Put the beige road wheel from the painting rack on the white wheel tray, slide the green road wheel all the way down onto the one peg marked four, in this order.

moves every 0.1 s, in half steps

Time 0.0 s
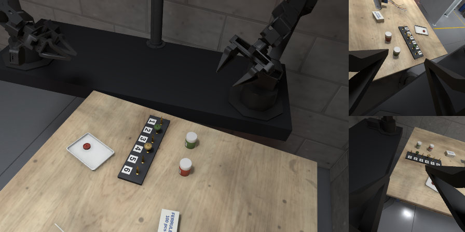C546 R436616420585549480497466406066 L547614401432559456441492580066

R501484497496500498500 L498490497497500502500
R514492485503502501500
R532502466513506505500
R555510442522510511500 L499490498
R575514426526514513496
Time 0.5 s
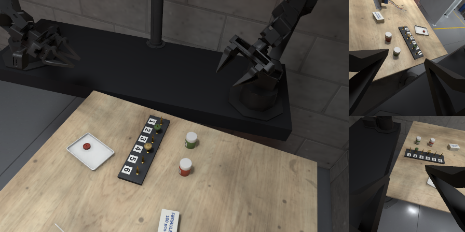C546 R440619414582555481494476403062 L547614401432558455441493580066

R585516419526518516500
R590520416526522516494
R594520411523526516500
R599522407520530515493 L499490498
R602520405516532513500
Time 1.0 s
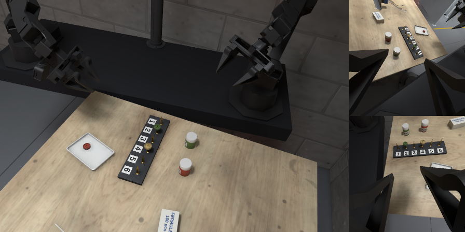C546 R457627398570568481476497403049 L547614401432558455441493580066

R605522405512534511494
R607524409509536506500
R607528411505536504497
R606532417502532499500
R604538425499528498500
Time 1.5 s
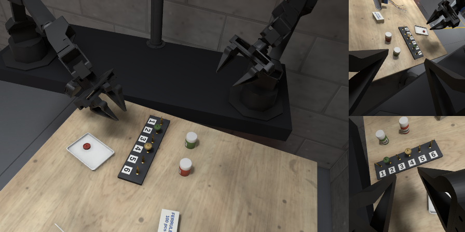C546 R477638381560575472452505412040 L547614401432558455441493580066

R590534440495520496500
R570526457495510496500
R548510471
R531494481495502496500
R520482486
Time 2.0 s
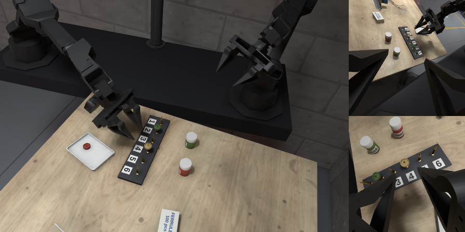C546 R487648374558575468446505416040 L547614401432558455441493580066

hold
hold
hold
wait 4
R524480493493500493500
R538492488493498493497
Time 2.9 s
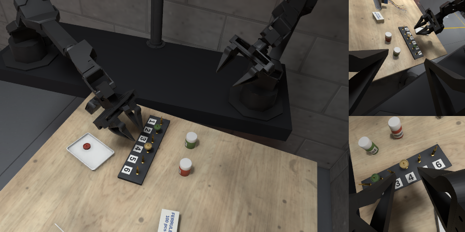C546 R487648373557575467446505416040 L547614401432558455441493580066

R547500487492498491500
R548502489
R544496489
R536490489
R528484491
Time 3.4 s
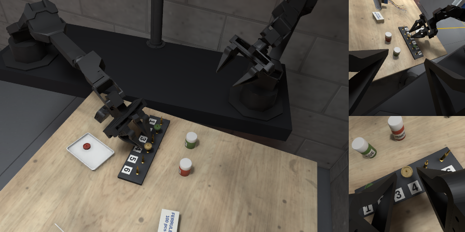C546 R494654371559574467447505416037 L547614401432558455441493580066

R520478494
hold
hold
hold
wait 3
R509462496494498495490
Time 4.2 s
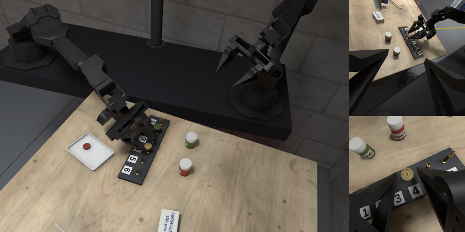C546 R495656371559574467447504416037 L547614401432558455441493580066

R508456494493498493477
R508454494
R509456496493500493500
hold
hold
R509456496493500493490
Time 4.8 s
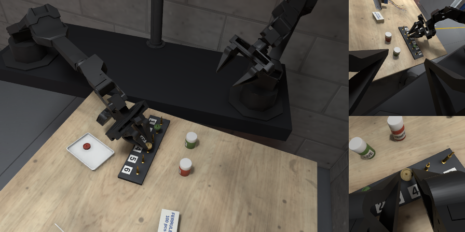C546 R495656371559573467447504415021 L547614401432558455441493580066

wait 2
R511432495492500491500
R510410493489500491500
R510396493488500489500
R507386493
R495366489489502488500
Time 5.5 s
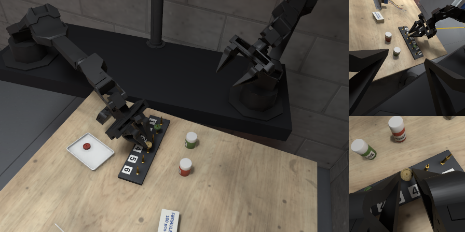C546 R495653371559573467447504415021 L547614401432558455441493580066

R474354487490502490500
R432374479493504493500
R390408472495504496500
R362450469497506499500
R353474468497508499500
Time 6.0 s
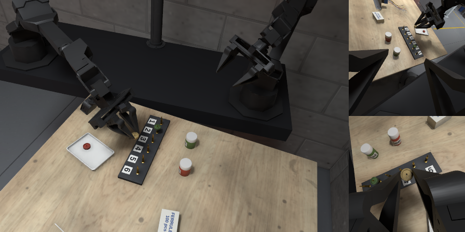C546 R483643369558574467447503415021 L547614401432558455441493580066

R366490471499508498500
R385504478498506497500
R412524486501504497500
R437538490502504499500
R464524493
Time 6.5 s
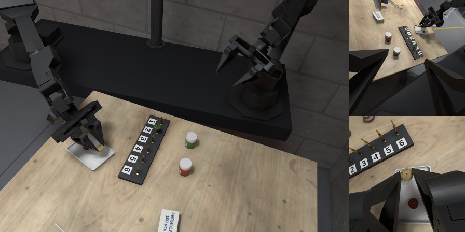C546 R460655365555577468445505417021 L547614401432558455441493580066

R484506494
hold
R497486495
hold
hold
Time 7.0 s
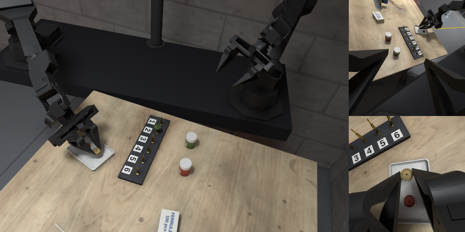C546 R458658365555577468444506417021 L547614401432558455441493580066

hold
hold
R499478491496500498500
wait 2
R498478490
R498480490
R496488488
R494498487496502498500
R494504487
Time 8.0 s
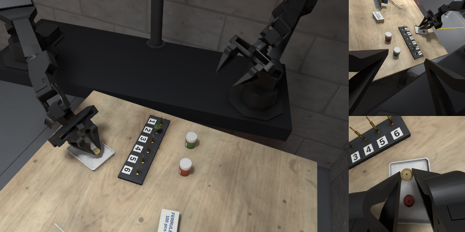C546 R458659365555577469445506417021 L547614401432558455441493580066

R495506489
R497504492
R498500494
R498494494
hold
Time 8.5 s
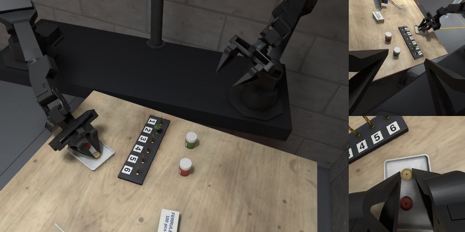C546 R457662365555577468444506417021 L547614401432558455441493580066

hold
hold
R503462491492500496510
R506442488491500494506
R506438488
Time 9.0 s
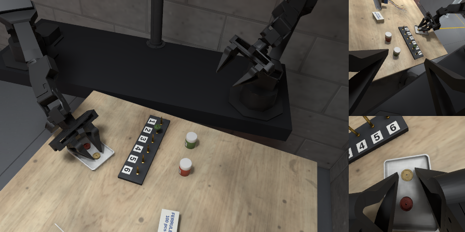C546 R457662365555577469445506417027 L547614401432558455441493580066

R506436488
hold
hold
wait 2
R509426484487502492500 L487496495504504495500
R507414483 L476500490506510488500
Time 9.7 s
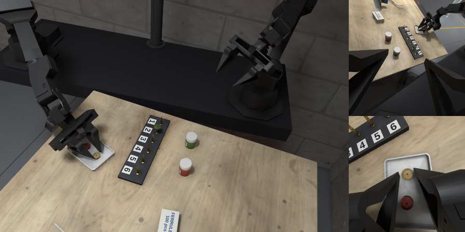C546 R457662365555578469445506417027 L547615401433559456441493580066

R506388484 L465498488507516483500
R499364488 L462492487505518482500
R480350506 L455490488505522479500
R457348525489500495500 L446492486505526475500
R427364546 L440496483506530469500
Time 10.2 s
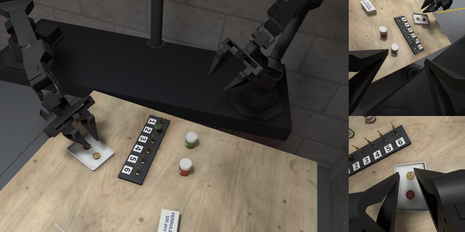C546 R456647367556576468445505417027 L540617399438572468451495587066

R409388558 L434498482504532468495
R409408556495502496500 L433500481506532467500
R423422546495502496500 L431500482505532465493
R450440533 L431504482503532466500
R474452518 L431508482502532464495
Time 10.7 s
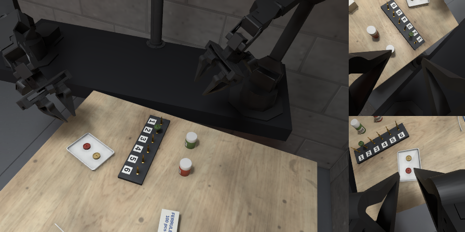C546 R440636377555577468444505417027 L528620395453587485470500595055

L429510481500530466500
L429512481500530466495
L424514482499530464500
L424516482499530464495
L423522483498530462500
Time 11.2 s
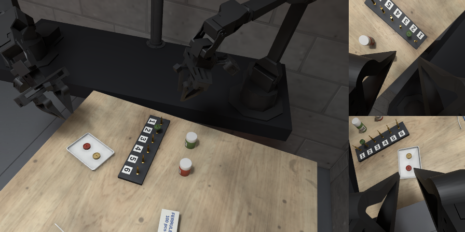C546 R439635378555577468444506417027 L515625392476597495490502599040

L424532485498530462500
L428548487498528465500
L434562490497526468500
L451566493496520476500
L471560496497512485500
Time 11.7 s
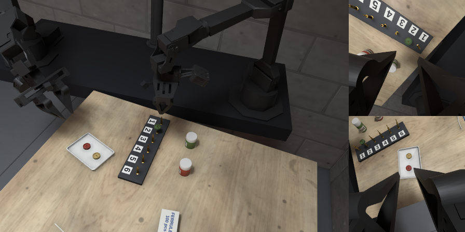C546 R439635378555577468444506417027 L503638390501600498508502600040

L485540493
L493518490
L497506492
hold
hold
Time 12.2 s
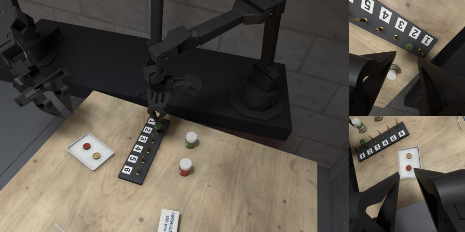C546 R439635378555577468444506417027 L501644389504600498510502599040

hold
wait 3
L501512497499500506500
L501530502500502507497
L501544502501502512500
L500548500501502512500
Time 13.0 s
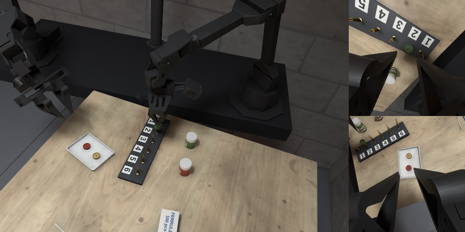C546 R439635378555577468444506417027 L502649390502600498511502599037

L501542497
L499534496500500507500
L499524496
L498514497
hold
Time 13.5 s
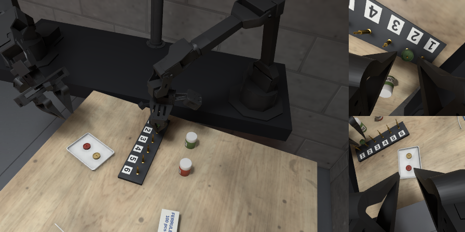C546 R439635378555577468444506417027 L502657390498600498512502599037

hold
L499496496
hold
hold
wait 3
L497490495498500504490
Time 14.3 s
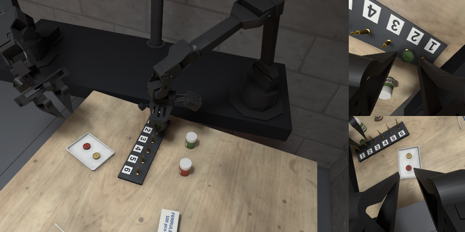C546 R439635378555577468444506417027 L502657390498600498512502599034

L495488493498500504477
hold
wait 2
L492474496496500505500
L489462495496500508490
L489452495
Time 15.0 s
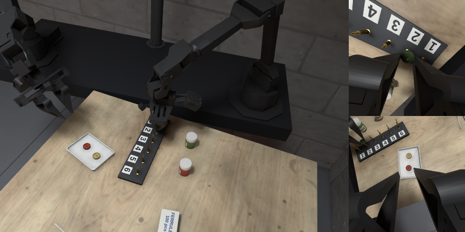C546 R439635378555577468444506417027 L502657390498600498512502599020

L490442492
L489428488
L487422477
L479434452497500507500
L472454425499500506500
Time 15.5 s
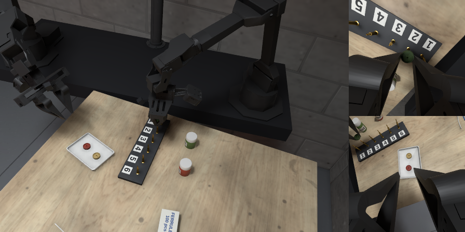C546 R439635378555577468444506417027 L500650388498600498512502599020

L469474407
L470490404
L472494417
L477498438
L485504461
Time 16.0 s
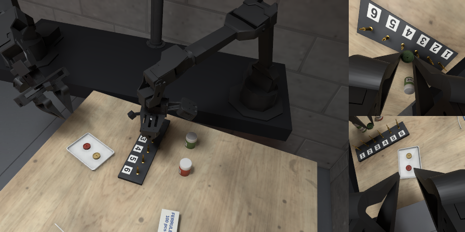C546 R439635378555577468444506417027 L496650373498600499512501599020

L494510480498500504500
L495508489
L497504492
hold
hold
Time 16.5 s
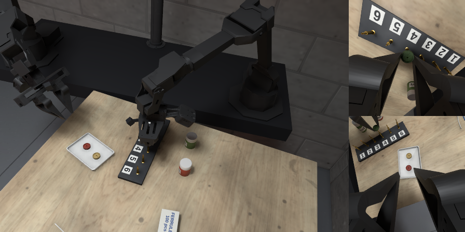C546 R439635378555577468444506417027 L495653371497600499512502599020

hold
L499492496
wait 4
L498492494498500501500
L497494495
L497496495
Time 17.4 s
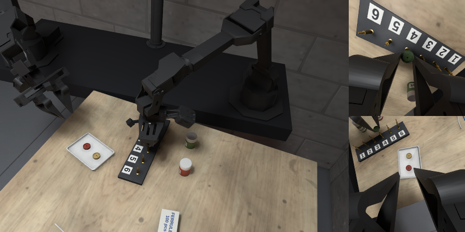C546 R439635378555577468444506417027 L495654371498600499512501599020

L495496493498500501500
L497498495500500500500
L497500495
hold
hold
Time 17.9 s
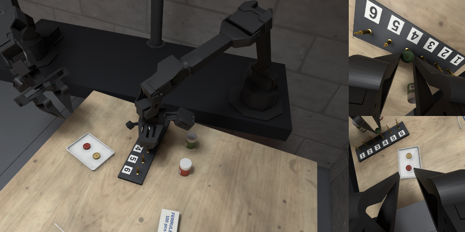C546 R439635378555577468444506417027 L495656371499600500512500599020

hold
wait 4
L497492495498500501509
L497498495
L495502496500500500500
L495502496
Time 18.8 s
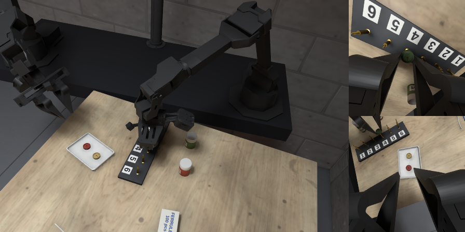C546 R439635378555577468444506417027 L496657371500600500512500599021

hold
hold
L495486496499500503513
L493480497498500504500
L492474496
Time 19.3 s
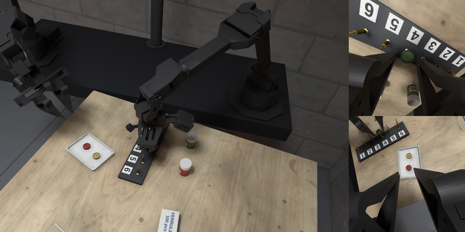C546 R439635378555577468444506417027 L496658371501600501512499599034

L491468494
L491444494495500506500
L493416493494500509500
L512390492
L533372492494500509500
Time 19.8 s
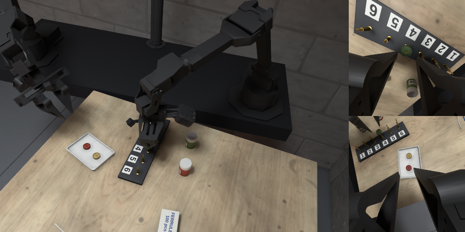C546 R439635378555577468444506417027 L497651372501600501512498599034

L548378489
L552398483
L540428487496500505500
hold
L510464498
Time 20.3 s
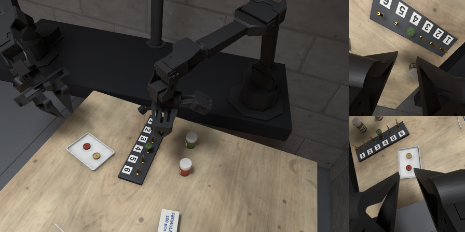C546 R439635378555577468444506417027 L504640370501600501512499599034

hold
hold
hold
hold
hold
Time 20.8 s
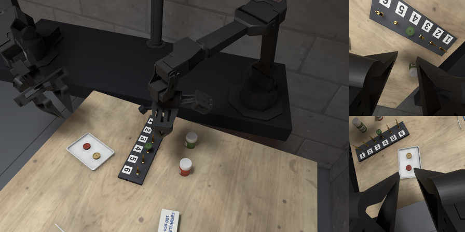C546 R439635378555577468444506417027 L504639370501600501512499599034

hold
hold
